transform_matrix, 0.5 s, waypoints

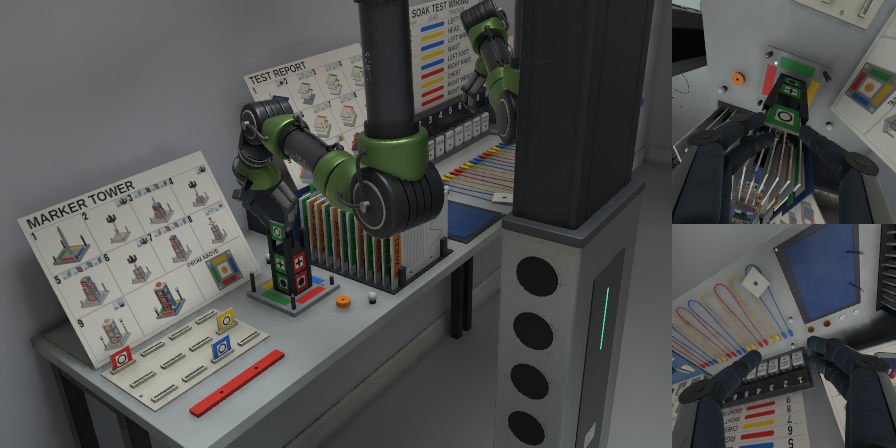R 329 -517 263, 29 -11 -95, 34 94 0, 50, tips 0 -34 145, 12 33 146, -12 33 146. L 434 103 166, -6 -27 -96, 97 21 -12, 29, tips 0 24 145, 12 -27 147, -12 -17 145. Base. Camera -462 914 715, 61 -67 -43, -76 -65 -6
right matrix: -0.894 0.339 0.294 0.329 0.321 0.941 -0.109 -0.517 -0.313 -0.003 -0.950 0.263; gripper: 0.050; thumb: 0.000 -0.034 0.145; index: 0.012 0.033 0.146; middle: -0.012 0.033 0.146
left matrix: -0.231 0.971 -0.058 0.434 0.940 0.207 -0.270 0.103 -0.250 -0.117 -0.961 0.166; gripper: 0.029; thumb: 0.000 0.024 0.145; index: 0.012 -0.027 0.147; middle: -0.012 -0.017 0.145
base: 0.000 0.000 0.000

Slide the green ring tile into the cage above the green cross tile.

right matrix: -0.894 0.339 0.294 0.329 0.321 0.941 -0.109 -0.517 -0.314 -0.002 -0.950 0.264; gripper: 0.049
left matrix: -0.258 0.965 -0.051 0.434 0.933 0.235 -0.272 0.103 -0.251 -0.117 -0.961 0.156; gripper: 0.015; thumb: 0.000 0.021 0.145; index: 0.012 -0.021 0.145; middle: -0.012 -0.017 0.144
